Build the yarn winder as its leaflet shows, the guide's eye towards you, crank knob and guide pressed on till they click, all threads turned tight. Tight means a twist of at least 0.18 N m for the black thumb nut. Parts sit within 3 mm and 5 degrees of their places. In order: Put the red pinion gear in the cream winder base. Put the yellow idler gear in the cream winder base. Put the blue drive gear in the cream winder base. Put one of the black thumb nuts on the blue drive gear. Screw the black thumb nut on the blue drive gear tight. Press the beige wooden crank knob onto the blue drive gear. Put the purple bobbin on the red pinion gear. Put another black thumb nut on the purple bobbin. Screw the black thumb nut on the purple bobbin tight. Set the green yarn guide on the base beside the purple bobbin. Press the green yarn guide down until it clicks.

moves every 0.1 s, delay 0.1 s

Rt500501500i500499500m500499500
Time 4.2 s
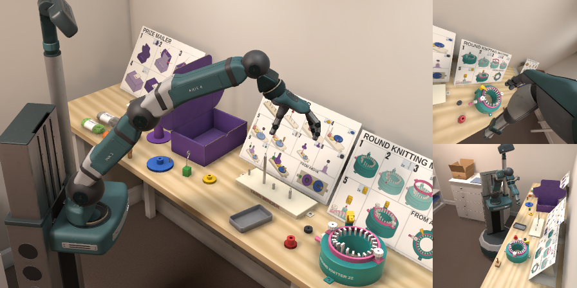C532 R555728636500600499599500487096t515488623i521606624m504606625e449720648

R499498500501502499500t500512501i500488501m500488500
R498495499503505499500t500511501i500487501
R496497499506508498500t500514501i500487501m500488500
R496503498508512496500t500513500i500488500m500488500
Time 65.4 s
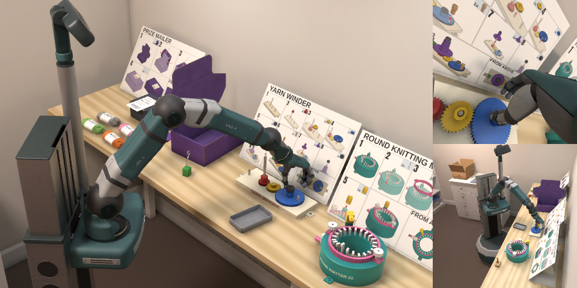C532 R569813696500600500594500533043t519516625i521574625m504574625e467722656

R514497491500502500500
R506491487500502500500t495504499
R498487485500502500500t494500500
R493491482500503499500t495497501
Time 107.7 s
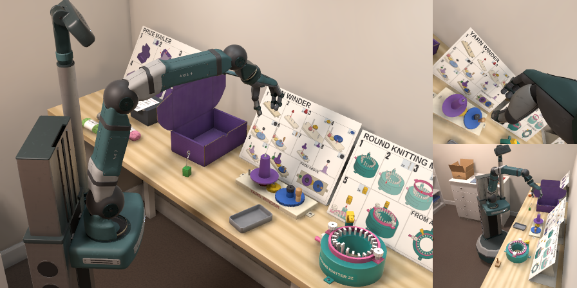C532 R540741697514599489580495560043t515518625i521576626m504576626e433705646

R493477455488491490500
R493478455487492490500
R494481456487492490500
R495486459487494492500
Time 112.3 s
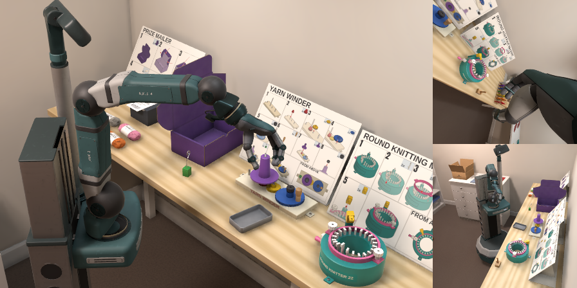C532 R532730598517583447595500531037t515521624i521573625m504573625e414704641

R478500446499513500500
R475500447499513500500
R473500448499513500500
R472500449500513500500
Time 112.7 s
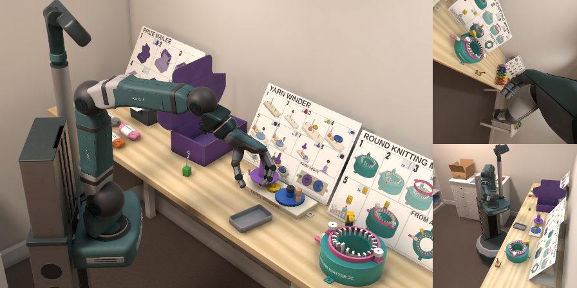C532 R523730576507583445599500512037t515521624i521573625m504573625e415704641

R469500450500513500500
R467500452499513500500
R465500454499513500500
R463500455500513501500
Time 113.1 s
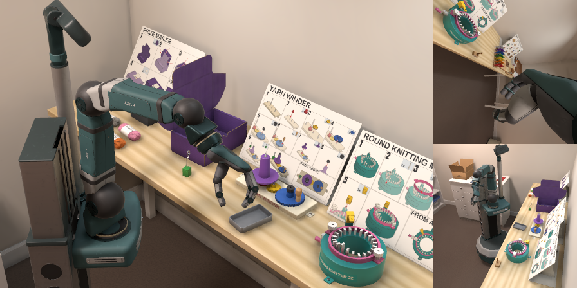C532 R510730556496583444600500493037t515521624i521573625m504573625e417704640

R461500456500513501500
R459500458499512500500
R457499461499512500500
R456499462499513500500
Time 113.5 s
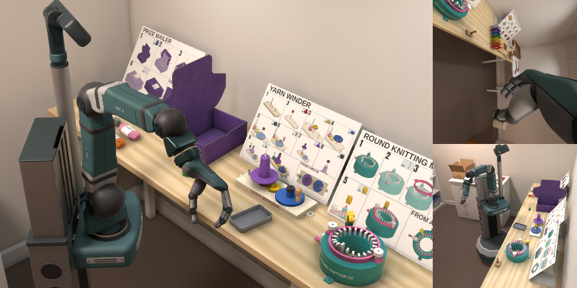C532 R493730538486583446597500474037t515521624i521573625m504573625e418704639

R454500464500513500500
R453500466500512501500
R451500468499512501500
R450500470499512500500
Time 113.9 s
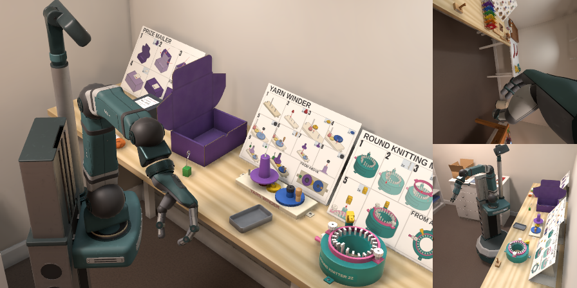C532 R475730524476583450590500457037t515521624i521573625m504573625e419704637

R449500473500512500500
R447500475500512501500
R447500477500512501500
R448500480499512500500
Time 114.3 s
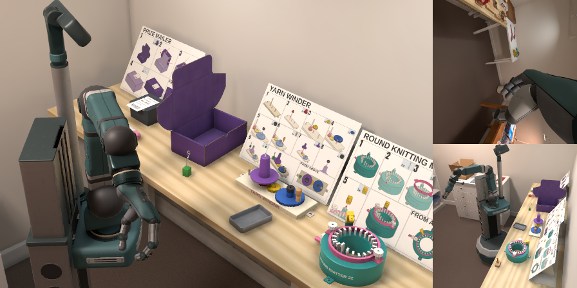C532 R453730513467583455581500441037t515521624i521573625m504573625e419704634

R455500485499510500500
R464500489500508501500
R479500494
hold
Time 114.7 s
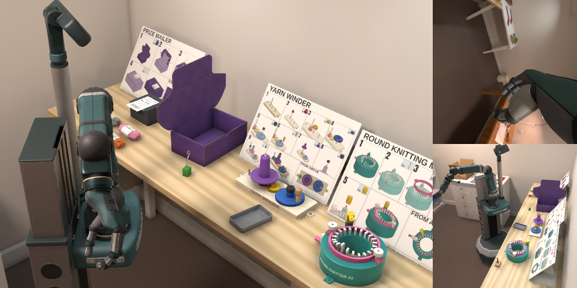C532 R437730507462583460572500431037t515521624i521573625m504573625e419704632

R497500500
hold
hold
hold
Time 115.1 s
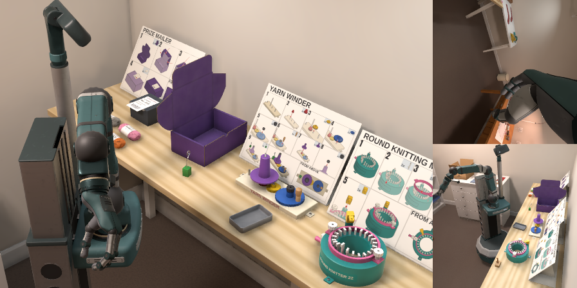C532 R436730507461583460572500431037t515521624i521573625m504573625e419704631

B500500502
B500500506
B500500513
B500500521
B500500528
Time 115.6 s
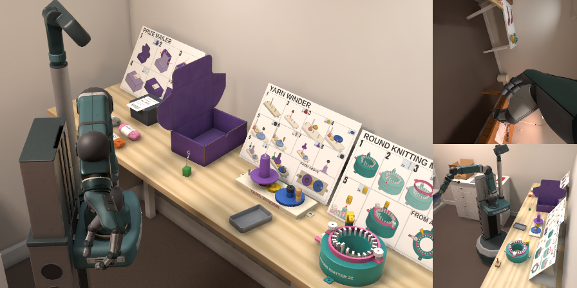C532 R438730508462583459573500432037t515521624i521573625m504573625e419704632

R501500500 B500500534
B500500540
B500500546
B500500552
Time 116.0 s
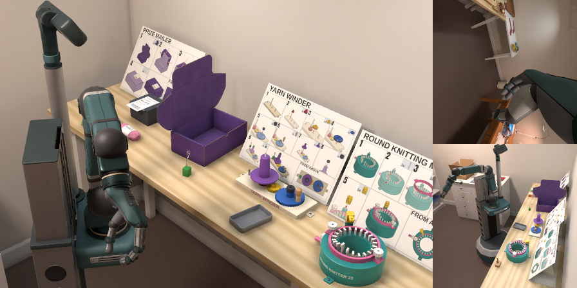C532 R451730512466583455580500440037t515521624i521573625m504573625e420704633

B500500557
B500500563
B500500567
R501500501 B500500571
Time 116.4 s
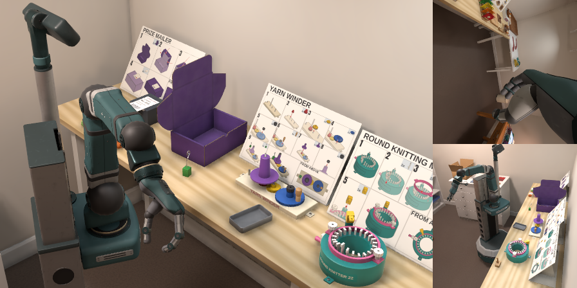C532 R472730522474583450589500454037t515521624i521573625m504573625e420704636

B500500574
B500500578
B500500580
B500500581
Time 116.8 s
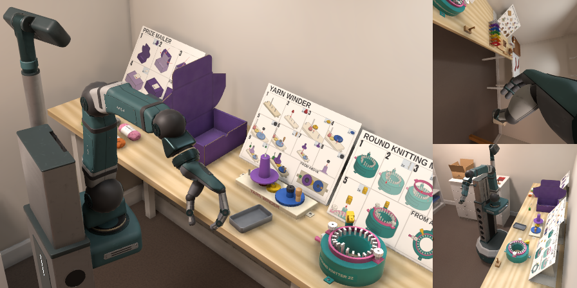C532 R494730538485583446596500473037t515521624i521573625m504573625e420704641

B500500582
B500500584
B500500584
B500500584
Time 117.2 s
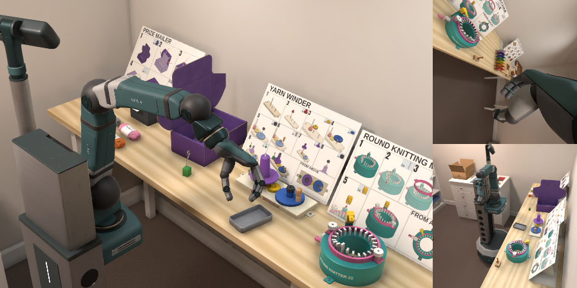C532 R518730568500583444600500501037t515521624i521573625m504573625e419704645

B500500582
B500500580
B500500578
B500500575
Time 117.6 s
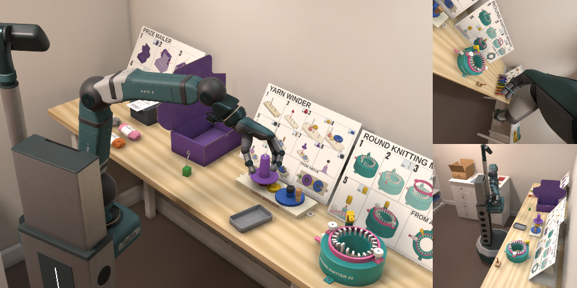C532 R532730599514583446597500526037t515521624i521573625m504573625e417704649

B500500571
B500500568
B500500563
B500500559
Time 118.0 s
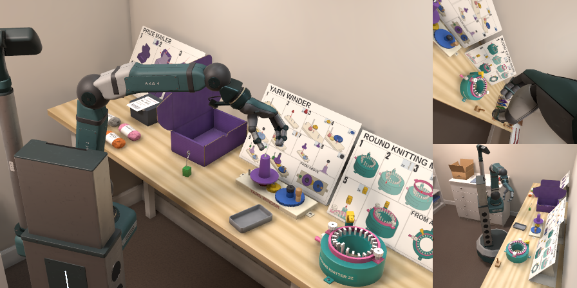C532 R538730625525583450590500544037t515521624i521573625m504573625e415704652

R500500500 B500500553
B500500548
B500500542
B500500536
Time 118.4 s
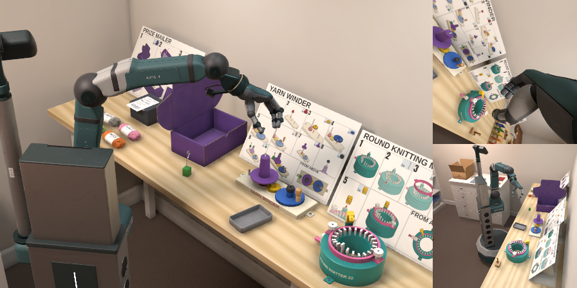C532 R538730649533583455581500559037t515521624i521573625m504573625e412704654

R500499500 B500500529
B500500522
B500500515
R501500499 B500500508
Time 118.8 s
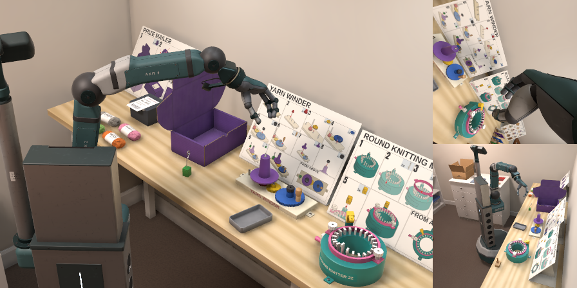C532 R536730663538583459574500567037t515521624i521573625m504573625e411704655

B502500504
B508500507
B518500515
B528501523
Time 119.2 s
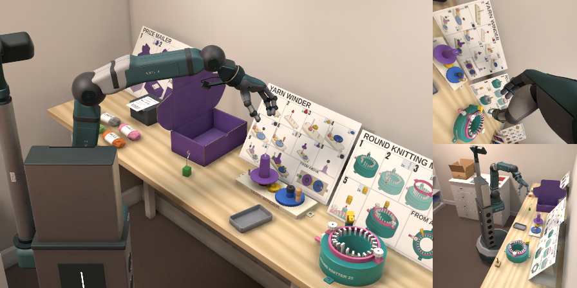C532 R536730667539583459572500569037t515521624i521573625m504573625e411704656

R499500502 B537501531
R499500501 B545502537
B553502544
R500500502 B559503549
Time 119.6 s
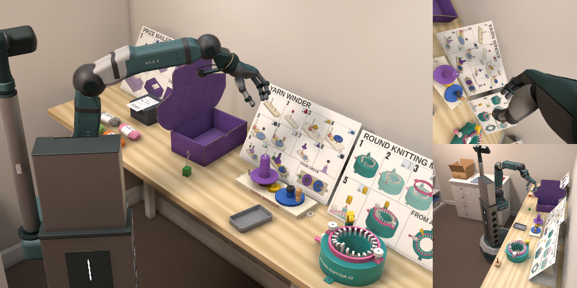C532 R532730690541583462567500574037t515521624i521573625m504573625e408704672

B563503553
B566503555
R499500501 B567503556
B567504557
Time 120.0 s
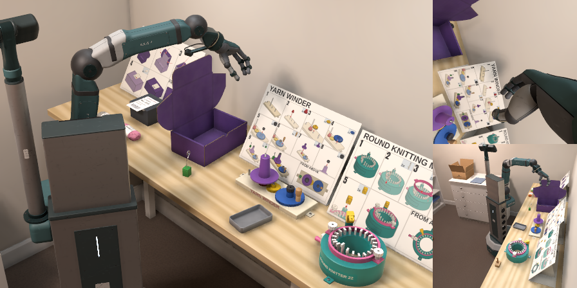C532 R521730736547583469555500584037t515521624i521573625m504573625e401704700

B566504555
B563503551
B558503547
R500500499 B551502543
